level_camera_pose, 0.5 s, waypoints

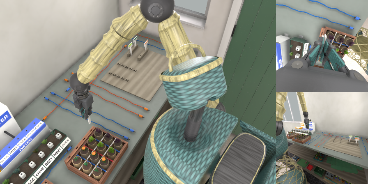R -253 1043 784, 0 100 0, 87 0 -49, 3. Base. Camera 2060, 0 75 67, 100 -1 0
R437761446500600500587500451003 B500500500

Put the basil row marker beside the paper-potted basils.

R436773446501600500587499451000
